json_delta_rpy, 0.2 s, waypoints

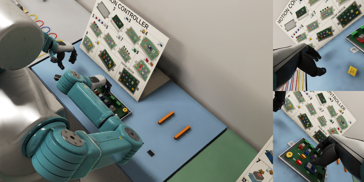R 373 91 879, 8 0 -100, 100 5 8, 34, tips 15 22 125, 22 72 127, 3 70 126. L 375 315 874, -5 1 -100, -99 -15 4, 36, tips 15 -21 124, 21 -72 125, 5 -73 125. Base. Camera -57 -612 1917, 42 47 -78, 76 -66 1

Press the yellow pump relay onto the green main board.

{"right": {"position": {"x": 25.9, "y": -56.1, "z": 13.1}, "rotation": {"roll": -0.1, "pitch": 1.4, "yaw": 4.9}, "grip": 0.72, "thumb": {"thumb_x": 0.1, "thumb_y": -18.6, "thumb_z": -1.2}, "index": {"index_x": -1.1, "index_y": 18.2, "index_z": -1.3}, "middle": {"middle_x": 0.7, "middle_y": 16.7, "middle_z": -0.9}}, "left": {"position": {"x": -27.0, "y": -42.3, "z": -12.6}, "rotation": {"roll": 0.1, "pitch": -2.3, "yaw": 13.1}, "thumb": {"thumb_x": 0.0, "thumb_y": -0.2, "thumb_z": 0.0}, "index": {"index_x": 0.0, "index_y": 0.1, "index_z": 0.0}, "middle": {"middle_x": 0.0, "middle_y": -0.2, "middle_z": 0.0}}}
